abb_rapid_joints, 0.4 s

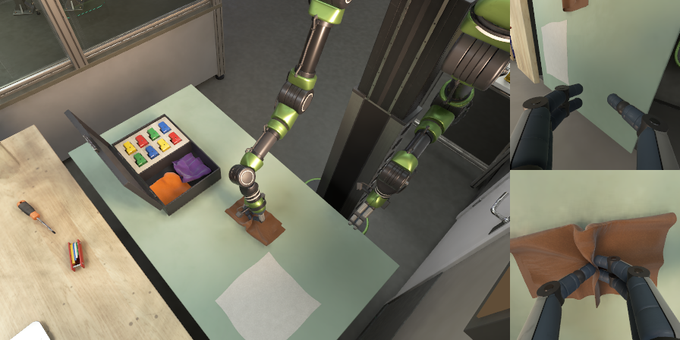R joints -11 13 60 41 -72 86, 511 -65 869, 0 -1 -100, 4 -100 1, 0, tips 0 -8 144, 12 7 146, -12 8 146. L joints 6 -42 124 0 -79 -6, 285 233 977, 67 0 -74, -74 0 -67, 35, tips 0 27 146, 12 -26 147, -12 -25 147. Torso joints 841. Base. Camera 928 346 2084, -39 -39 -83, -74 67 3
T_ROB_R: MoveAbsJ [-11.5,13.4,60.2,41.1,-71.6,86.2], vmax, fine, tool0;
T_ROB_R: g_MoveTo 0.0;
T_ROB_R: Set_thumb [0.0,-7.8,143.6];
T_ROB_R: Set_index [11.5,7.0,145.6];
T_ROB_R: Set_middle [-11.5,8.2,145.5];
T_ROB_L: MoveAbsJ [6.1,-42.4,123.5,0.2,-78.9,-6.0], vmax, fine, tool0;
T_ROB_L: g_MoveTo 35.1;
T_ROB_L: Set_thumb [0.0,26.7,145.5];
T_ROB_L: Set_index [11.5,-25.6,146.7];
T_ROB_L: Set_middle [-11.5,-25.4,146.7];
Set_torso [840.7];
Set_base [0.0,0.0,0.0];

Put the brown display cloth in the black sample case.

T_ROB_R: MoveAbsJ [-11.5,11.9,66.1,40.2,-74.9,89.2], vmax, fine, tool0;
T_ROB_R: g_MoveTo 0.3;
T_ROB_R: Set_thumb [0.0,-6.1,143.3];
T_ROB_R: Set_index [11.5,5.8,145.2];
T_ROB_R: Set_middle [-11.5,7.5,144.5];
T_ROB_L: g_MoveTo 35.2;
T_ROB_L: Set_thumb [0.0,26.7,145.4];
T_ROB_L: Set_index [11.5,-25.0,146.6];
T_ROB_L: Set_middle [-11.5,-25.3,146.6];
Set_base [-0.1,0.0,0.0];
